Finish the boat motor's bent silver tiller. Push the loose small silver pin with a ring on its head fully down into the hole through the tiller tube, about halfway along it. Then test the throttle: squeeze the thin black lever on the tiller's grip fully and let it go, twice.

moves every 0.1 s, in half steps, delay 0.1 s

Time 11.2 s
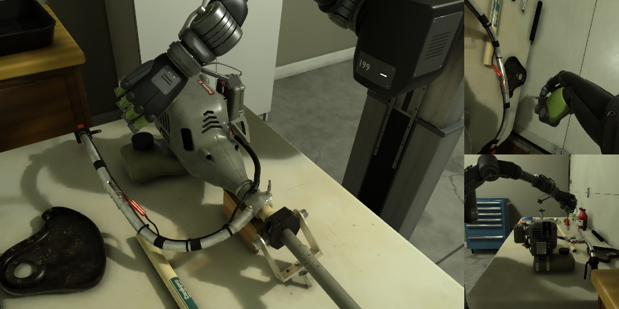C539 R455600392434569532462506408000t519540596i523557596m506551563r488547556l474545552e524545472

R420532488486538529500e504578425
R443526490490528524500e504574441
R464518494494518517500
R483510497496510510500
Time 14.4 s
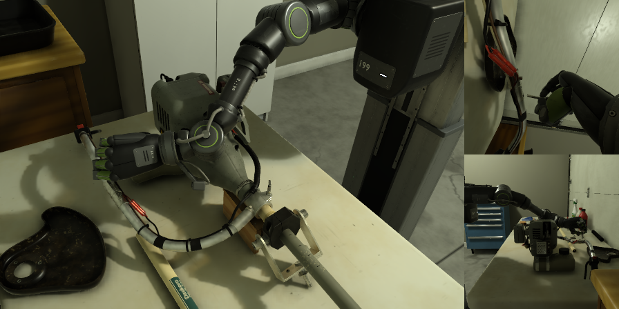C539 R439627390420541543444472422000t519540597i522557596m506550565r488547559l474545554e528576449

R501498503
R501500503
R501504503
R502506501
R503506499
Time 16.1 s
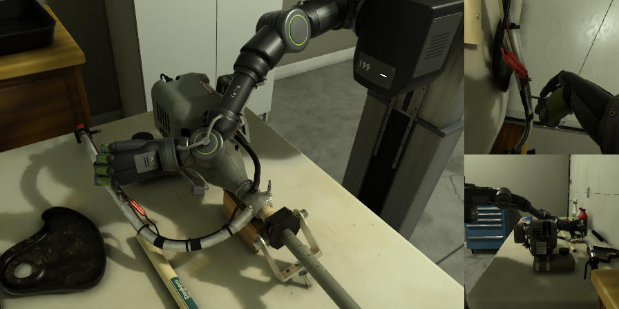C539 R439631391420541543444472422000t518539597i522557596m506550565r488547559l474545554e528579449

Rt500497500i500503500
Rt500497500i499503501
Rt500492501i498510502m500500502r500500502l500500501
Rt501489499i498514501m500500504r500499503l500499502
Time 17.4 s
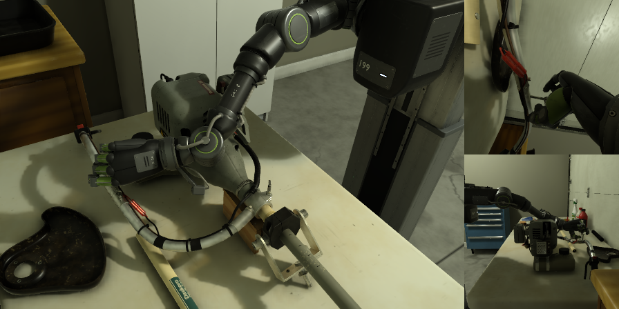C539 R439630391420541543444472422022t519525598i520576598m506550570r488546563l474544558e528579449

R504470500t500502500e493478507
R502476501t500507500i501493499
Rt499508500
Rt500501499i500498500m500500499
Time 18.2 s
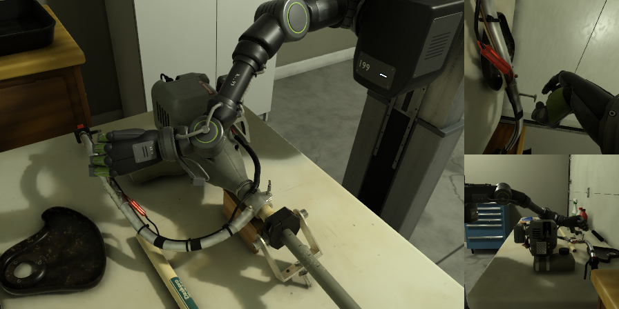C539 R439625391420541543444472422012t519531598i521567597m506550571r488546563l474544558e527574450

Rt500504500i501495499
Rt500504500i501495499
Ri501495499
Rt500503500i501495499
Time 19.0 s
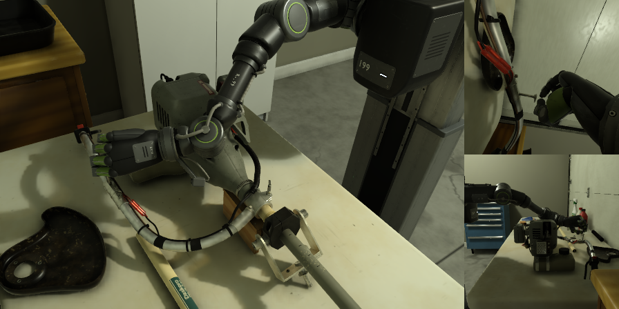C539 R439625391420541543444472422000t519538598i523556595m506550571r488546563l474544558e527574450

Rt500505500
Rt500505500
Rt500501499i500499499
Rt501503497i501496498m500500498r500500499l500500499
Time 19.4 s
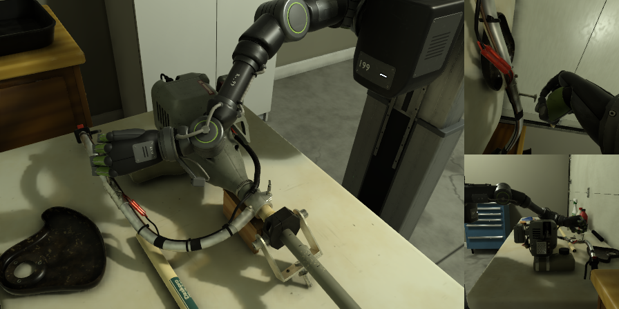C539 R439625391420541543444472422000t519543598i522557595m506550571r488546563l474544558e527574450

R502502501499500497500t500502498i500497498m500499497r500500498l500500498
R504506505500500488500t500502499i500498499
R503512507501500487500t500502499m500500497r500500498l500500498
R504514505r500500498
R504520500l500501499
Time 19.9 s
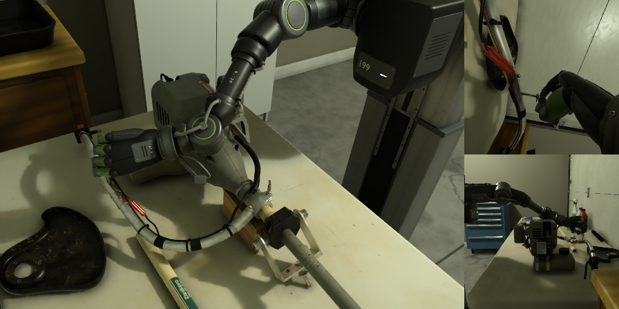C539 R439626392422546543442475422000t519543597i522556595m507549568r488546561l474544556e526573451

R504526500t502510493i502492495
R503526499t504518485i503485489m500500498r500501498l500501499
R503526502t505522481i504482486r500500498l500500498
R502530501m500500497r500500498l500500498
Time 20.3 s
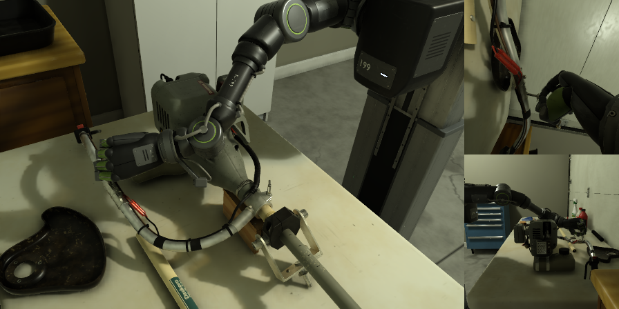C539 R440629392422546543442475422000t519544596i522556595m507550566r488546559l474545554e527575451

R499532502t504518485i504482485r500500498
R499530502t505518485m500500498r500500498l500500498
R501528503m500500498
R501528503r499501498l500501499
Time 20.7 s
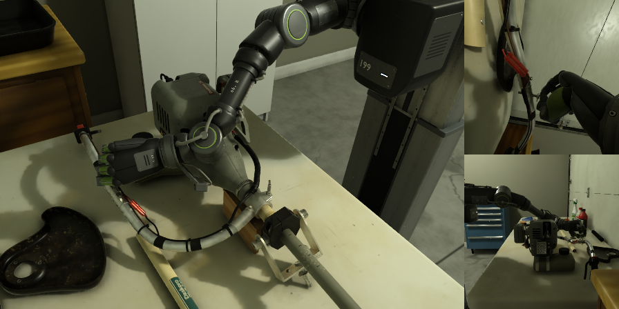C539 R440632391422546543442475422000t519547594i523556595m507550563r488547557l474545552e527578450

R499526502m500501498l500501499
R499526502t504516487i504483486
Rt503512490i503487489m500500498r500501498l500500498
Rt502508494i503490492m500500498
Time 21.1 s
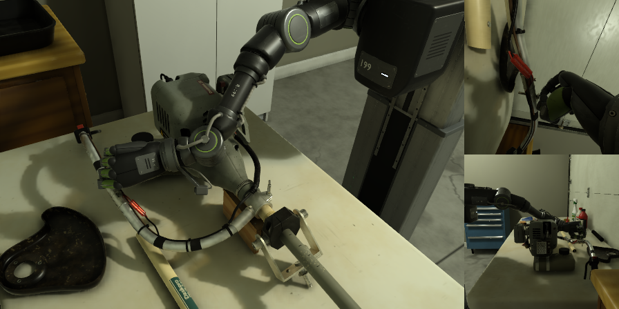C539 R440633391422546543442474422000t519547594i523557595m507550561r488548555l474546551e528580450

Rt501503497i502494495m500500498r500501498l500500499
Rt500498500i501498498m500500498r500501498l500500499
R498522503t499495503i501500500m500501500r500501500l500501500
R499504502i501500500m500500503r500499502l501500502
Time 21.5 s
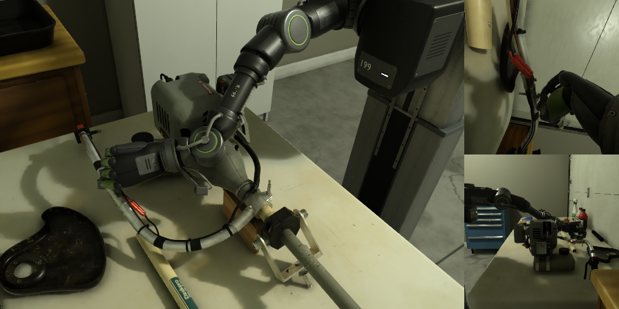C539 R440634391422546543442474422000t519546593i522557594m507550559r488548553l474546549e528580450

R501480503t500497502m500500504r500499504l501499503
R499462502t501506496i501494497m500499505r500499504l501499504
R501450503t504515489i503487492
R504464500t505521482i503484487m500500501r500500501l500500501
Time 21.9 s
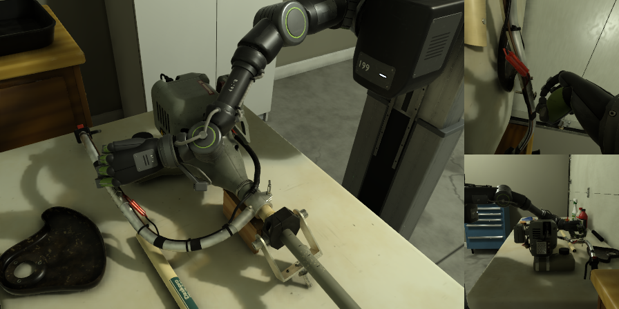C539 R440630392423546543442476422000t518543595i524557594m507550563r488547557l474545552e527575451

R504478500t504517487i502486490m500500498r500500498l500500498
R502492501t503511492i503489491l500500498
Rt503507496i503492494m500500498
Rt502502498i502496496m500500498r500500498l500500498
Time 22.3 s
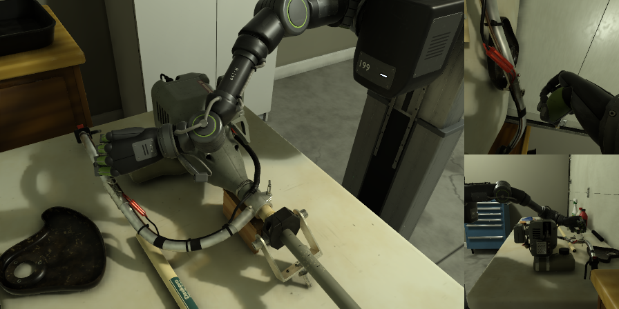C539 R440626392422546543442476422000t518546594i522556595m507550563r488547557l474545552e527571451

Rt501497501i501500498m500500498
Rt500496502i501501499
Rt500494504i499504503
Rt498486512i497513512m500500502
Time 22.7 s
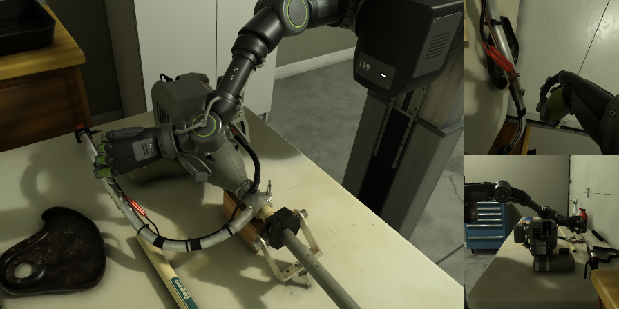C539 R440626392422546543442476422000t518543594i524557594m507550560r488547554l474545550e527571451

Rt498470517i496532517m500500505r500500503l500500501
Rt498460515i495538511m500500506r500499507l500499504
Rt500469508i496531501m500499507r500499506l500500505
Rt500481502m500500506l500499505
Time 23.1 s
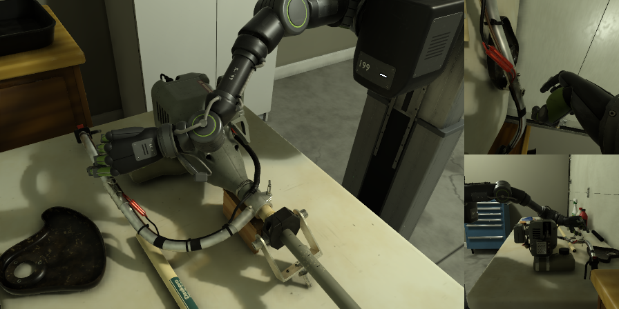C539 R440626392422546543442476422034t516518612i520586612m507550564r488547557l474545551e527571451

Rt500491499i499506498r500500504l500500504
Ri500501500l500500504
R502496501t500501500i500499501
R496480510492500495500t501504501i500497502e486482519
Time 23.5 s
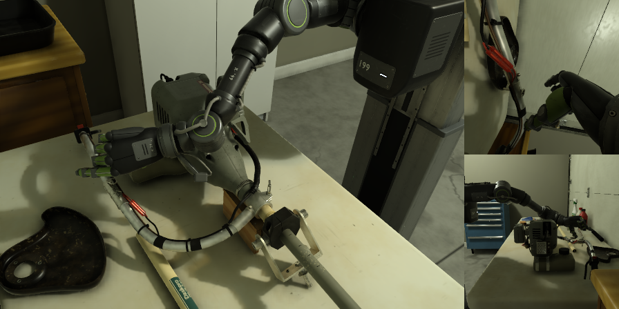C539 R440626392422546543442476422061t516499613i518601608m507550570r488546562l474544556e527571451

R488458523481502488500t501515502i500488503m500500499r500500499l500500499
R477432540472502480500t500502500i499497501m500500501r500500501l500499500
R473418551464502475500t500510501i500493502m500500499r500500499l500500499
R469412561457504471500t500495499i500504499m500500501r500500501l500500501
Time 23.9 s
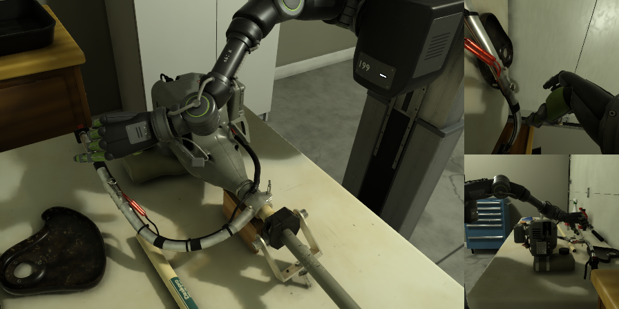C539 R437619396427556538440472425049t517507614i517593611m507550570r488546563l474544557e523563458

R469420565456504468500t500496499i500503499
R465440575458504469500
R461460584455506470500
R468490589457508471500e483504595
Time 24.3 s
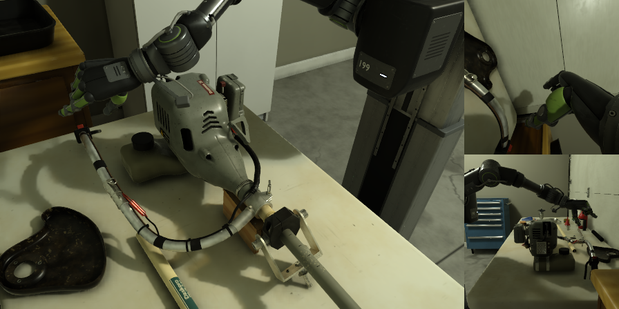C539 R432605407440577522432466435053t516504614i517595611m507550571r488546564l474544558e519551477

R474510590456510472500
R483532591456510472500
R488546591457512475500
R478550595458510473500
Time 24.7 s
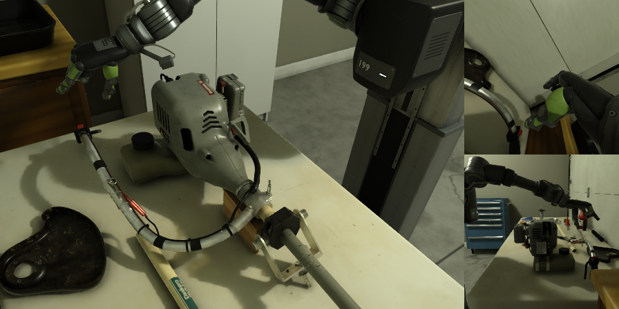C539 R425605426460592495420463452055t516502613i517595611m507550571r488546564l474544558e516553495

R464542595456508472500e493560564
R452530595455508477500e493582560
R453528593457508478500e495594546
R462522580464506482500
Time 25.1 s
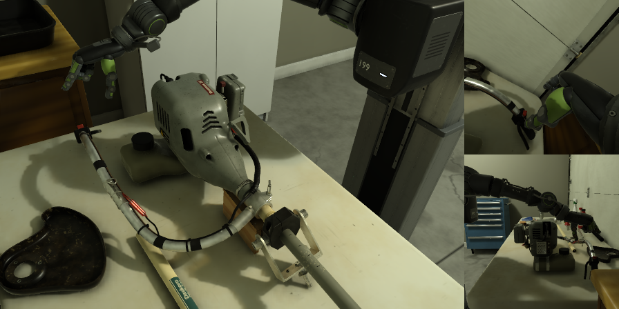C539 R418614444477592468411467469055t516502613i517595611m507550571r488546564l474544558e515564509

R474516557475504487500
R487506528485502493500
R497500508
R503498499
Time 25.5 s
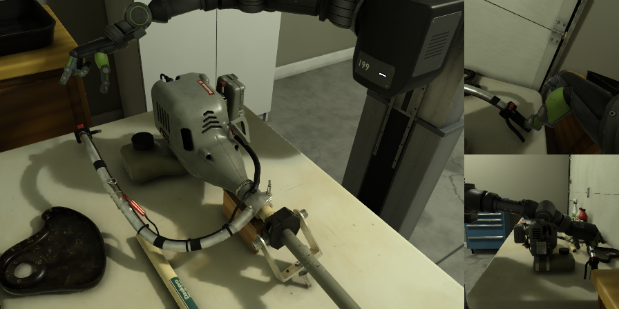C539 R412618457485586452407472478055t516502613i517595611m507550571r488546564l474544558e514576512

hold
hold
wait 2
R504496498
hold
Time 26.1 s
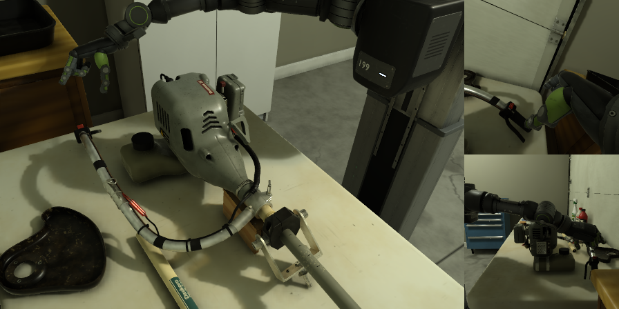C539 R412618457485586452407471479055t516502613i517595611m507550571r488546564l474544558e514576512

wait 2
R503500499
R503510499e500516500
R503528499e500534500
R503546499e500548500
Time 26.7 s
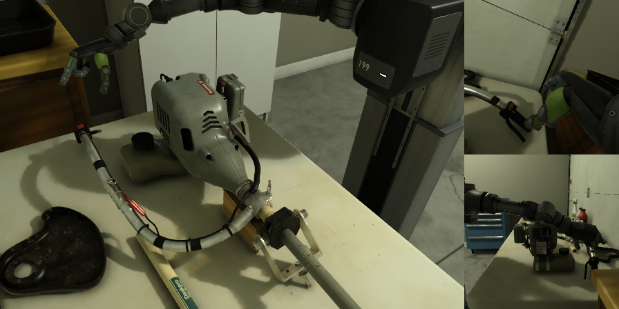C539 R412619457485586452407471479055t516502613i517595611m507550571r488546564l474544558e514577512

R501552498e500552500
R503554499e499552497
R503544499e500546500
R503536499e500540500
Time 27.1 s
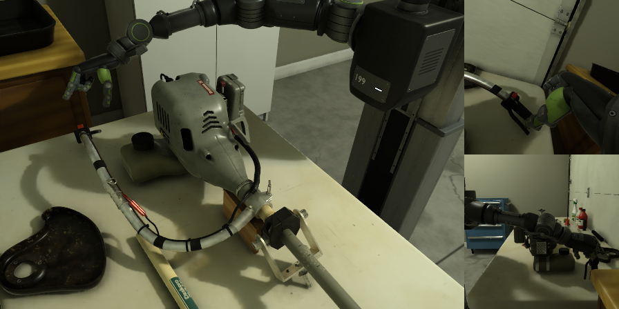C539 R412630457485586452407472478055t516502613i517595611m507550571r488546564l474544558e514588511

R504524498e501534503
hold
R503498499
hold
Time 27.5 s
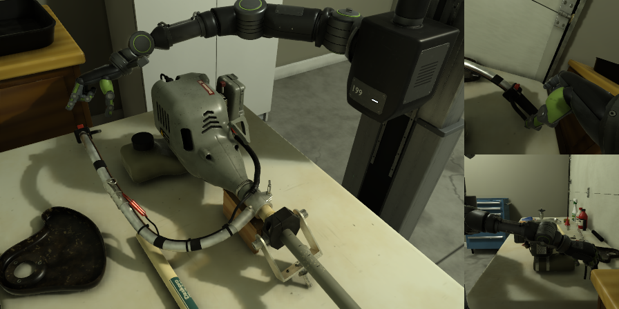C539 R412636457485586451407471478055t516502613i517595611m507550571r488546564l474544558e514594512

hold
hold
R499516490
R497532479
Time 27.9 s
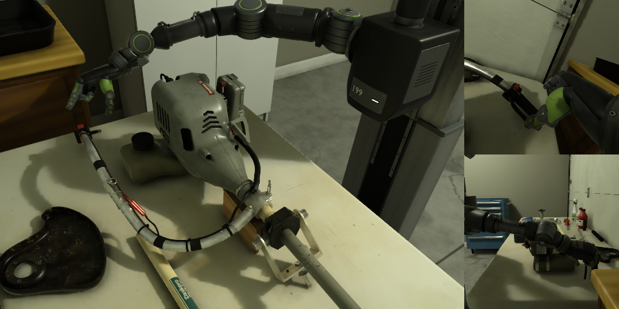C539 R412636457485586452407471478055t516502613i517595611m507550571r488546564l474544558e514594512

R496538476
R497532479
R497530482
R497530482
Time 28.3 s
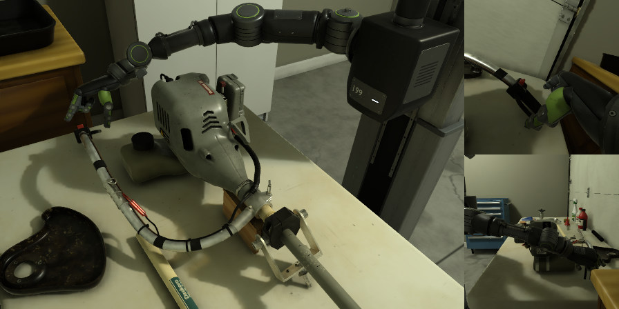C539 R411643453485586452407472478055t516502613i517595611m507550571r488546564l474544558e513598507

R496528483
R496526483
R500516488
hold
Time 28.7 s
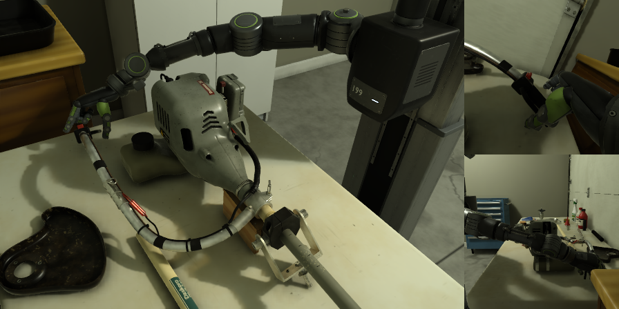C539 R410649449485586451407472478055t516502613i517595611m507550571r488546564l474544558e512602500

hold
Rt500503500i499497501
Rt500509500i499491502
Rt500513500i500488502
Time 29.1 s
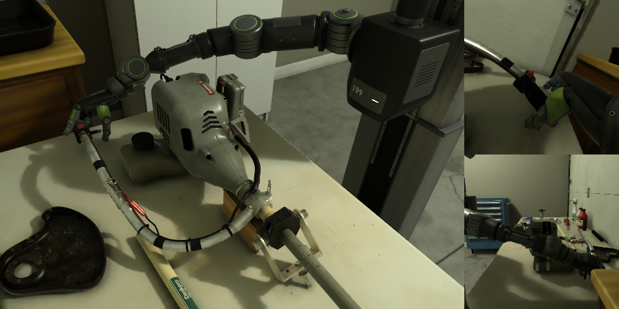C539 R410650449485586451407471479055t516502613i517595611m507550571r488546564l474544558e512603500

Rt500512500i500489502
Rt500511500i501489501
Rt500510500i501492501
Rt500496500i501491500
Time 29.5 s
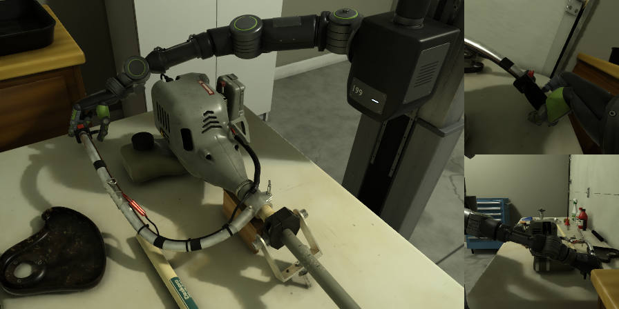C539 R410650449485586452407471478035t516515613i517581613m507550571r488546564l474544558e512603500

Rt500495500i501491500
Rt500499500i500498500
Rt501522497i501487499m500500499r500500498l500500499
Rt503540488i504472493m500499497l500500498
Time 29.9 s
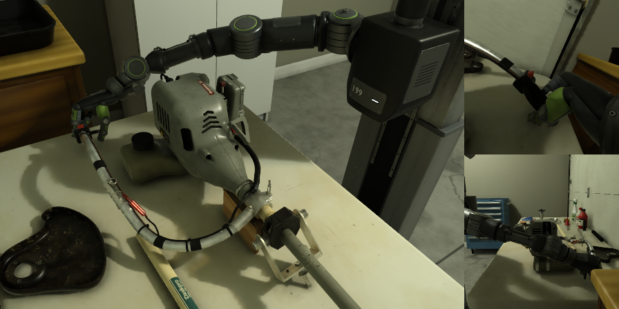C539 R409650449485586451407471479034t516512613i518574613m507550571r488546564l474544558e512603499

Rt505548480i507460485r500500497l501500498
R504496500t505538483i508460484m500500497l501500498
Rt506538481i509458479m500500497r500500498l501500498
Rt506536482r500500498
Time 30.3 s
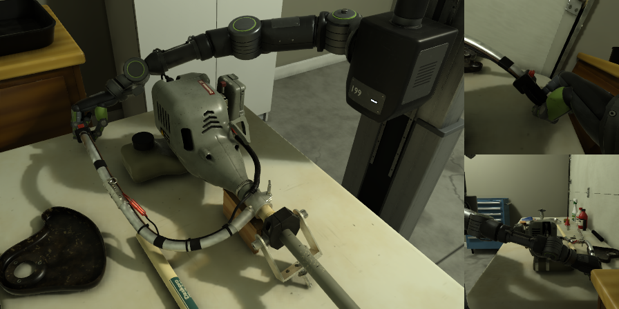C539 R409651449484586451407471479014t516529611i518569613m507549568r488546561l475544556e512603500

Ri509458480m500500497r500500498l500500498
hold
Rt504529488i506467488r500500499
Rt501510497i502488498m500500501
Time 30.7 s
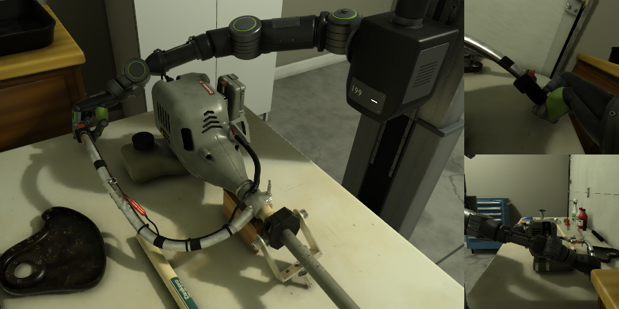C539 R409651449483586451407470479015t516529612i518569613m507549565r488546559l475544554e512603500

Rt500499500i500499500r500500501l500500501
Rt500499500i500501500
Rt501500500
Rt501502499i500499500
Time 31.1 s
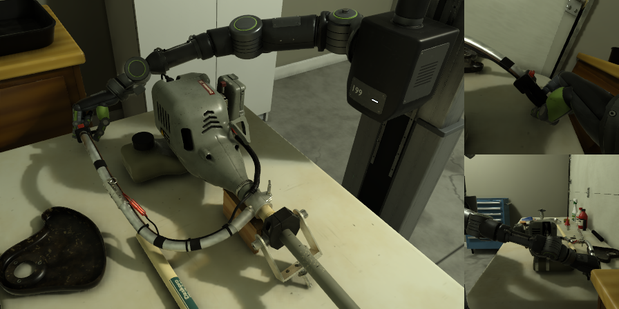C539 R409650449484586451407471479023t515522612i518573613m507549565r488546560l475544555e512603500

Rt500499500i499504500m500500501r500500501l500500501
Rt500492500i498512499m500500502r500500502
Rt501485500i499520497m500499503l500500501
Rt501482500r500500502l500500501
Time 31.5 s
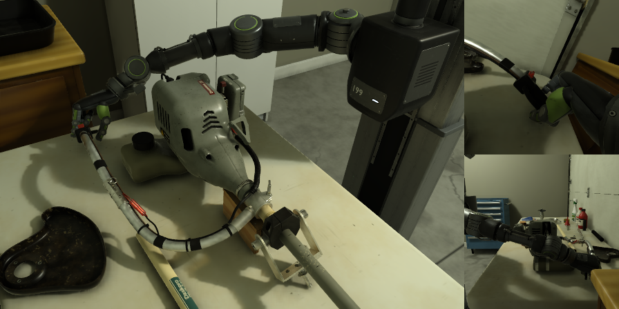C539 R410650449485586451407471479033t516515613i517580613m507549567r488546561l475544555e512603500

Rt501484500i500511498m500500502r500500502l500500502
Rt500495500m500501502
Rt500503500
Rt500506500
Rt500502501i500504499
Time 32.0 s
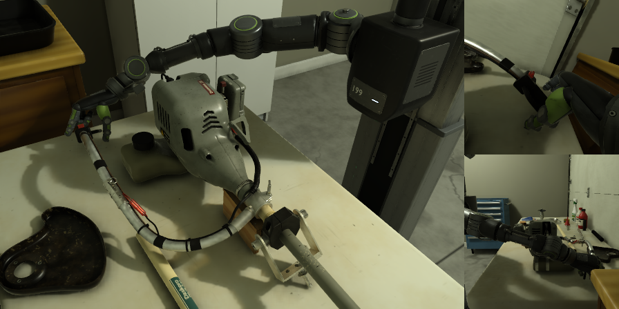C539 R409650449485586452407471478052t516503613i517591611m507549570r488546563l475544557e512603499

Rt500498501i500505499
Ri500505499
Rt500499500
Rt500502500i500497501
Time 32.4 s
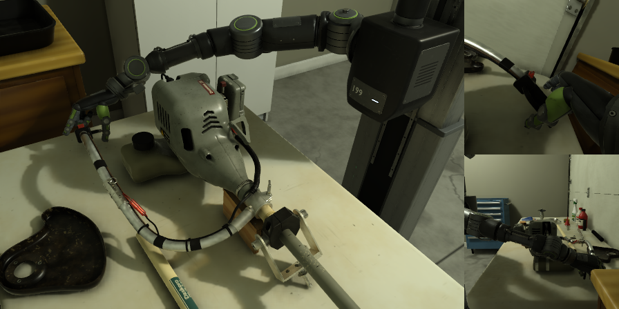C539 R409650449485586452407471478055t516502614i517596610m507550570r488546563l475544557e512603499

Rt500508500i500491502
Rt500510500i500489502
Rt500510500i500489502
Rt500509499i500490501
Rt500509499i500498500
